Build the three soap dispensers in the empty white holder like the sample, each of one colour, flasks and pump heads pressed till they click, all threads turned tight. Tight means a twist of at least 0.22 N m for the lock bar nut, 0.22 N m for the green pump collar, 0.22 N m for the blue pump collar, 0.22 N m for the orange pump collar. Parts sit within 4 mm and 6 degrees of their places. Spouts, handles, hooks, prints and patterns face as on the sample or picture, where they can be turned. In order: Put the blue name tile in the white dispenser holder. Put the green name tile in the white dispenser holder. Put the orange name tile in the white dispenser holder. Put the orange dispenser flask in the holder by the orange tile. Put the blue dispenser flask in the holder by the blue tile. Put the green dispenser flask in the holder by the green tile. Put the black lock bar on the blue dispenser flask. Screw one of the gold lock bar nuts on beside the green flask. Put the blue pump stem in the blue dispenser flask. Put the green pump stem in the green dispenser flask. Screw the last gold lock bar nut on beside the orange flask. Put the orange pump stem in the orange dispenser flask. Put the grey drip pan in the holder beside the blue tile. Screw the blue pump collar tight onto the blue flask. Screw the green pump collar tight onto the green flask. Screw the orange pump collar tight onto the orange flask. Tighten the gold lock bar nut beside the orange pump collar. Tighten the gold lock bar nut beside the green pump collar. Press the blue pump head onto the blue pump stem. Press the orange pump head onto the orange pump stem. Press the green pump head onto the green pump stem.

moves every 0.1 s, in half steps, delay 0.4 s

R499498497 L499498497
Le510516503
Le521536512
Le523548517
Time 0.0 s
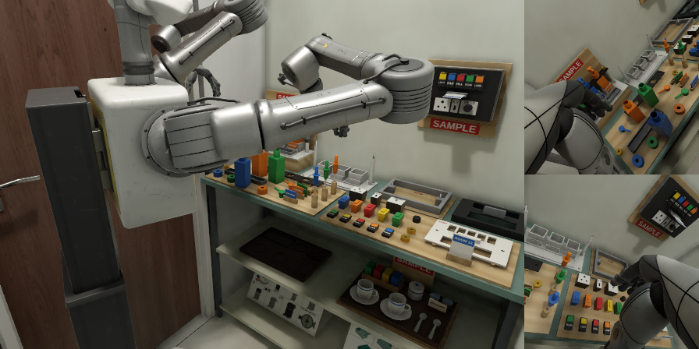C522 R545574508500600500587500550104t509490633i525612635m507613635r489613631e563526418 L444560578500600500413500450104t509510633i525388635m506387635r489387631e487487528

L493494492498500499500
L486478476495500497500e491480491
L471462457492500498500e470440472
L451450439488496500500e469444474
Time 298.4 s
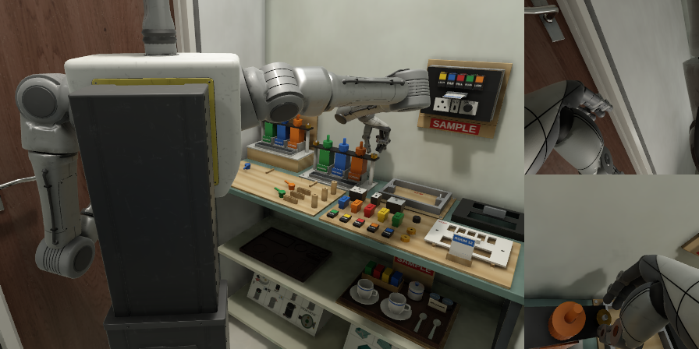C522 R609609583501600500595500532030t515528634i525573635m507574635r489544570e595537487 L367541471468410470594465506104t509510633i525388635m506387635r489387631e377629435

R437486548502464501500e487504527
R438490546500462500500
R438490546500464500500
R438494546502464501500
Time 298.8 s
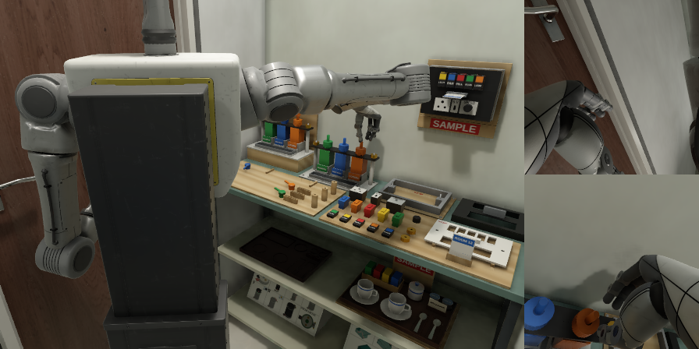C522 R599600590501600500584499555030t515528634i525574636m507574635r489544571e595535488 L367541471468410470594465506104t509510633i525388635m506387635r489387631e377629435

R437494548502464501500
R438496546502464501500
R440500547502464501500
R441506545500464500500
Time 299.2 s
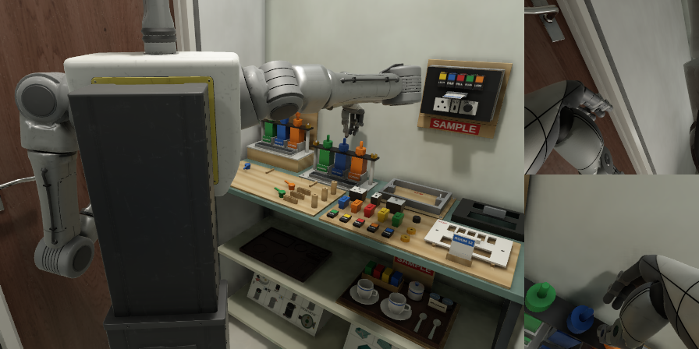C522 R586599600501600500565500576030t515528634i525574636m507574635r489544571e592536494 L367541471468410470594465506104t509510633i525388635m506387635r489387631e377628434

R441514545500464500500
R443522542502464501500
R451536535502464501500e472520535
R463546525503468499500
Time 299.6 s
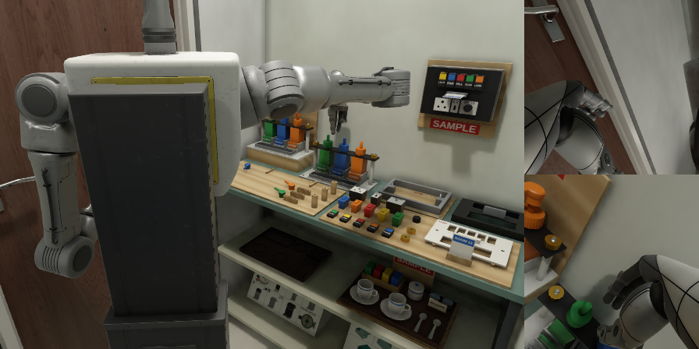C522 R573599611500600500542500591030t515528634i525574636m507574635r489544571e587539502 L367541471468410470594465506104t509510633i525388635m506387635r489387631e377628434

R478542515503474499500
R491536504500482500500
R496528500500490500500
R497522496
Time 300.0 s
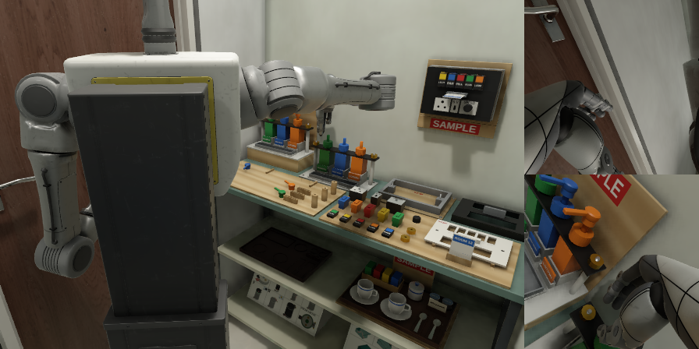C522 R561604620500600500516500599030t515528634i525574636m507574635r489544571e581543510 L367541471468410470593465506104t509510633i525388635m506387635r489387631e377629434

R499512497
hold
hold
hold
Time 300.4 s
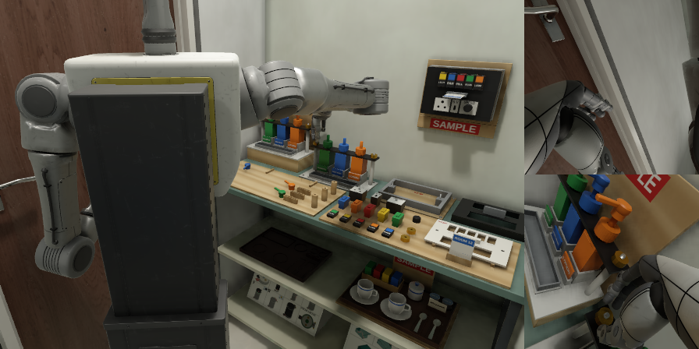C522 R558613623500600500501500600030t515528634i525574636m507574635r489544571e578547512 L367541471468410470594465506104t509510633i525388635m506387635r489387631e377629434

hold
R499498497502502501500t500501500i500498500m499498500
Rt501504500i500494500m499495500
R499498497500500500500
R498498499500498500500i500495500m500495500
Rt500503501i500500499m501500500
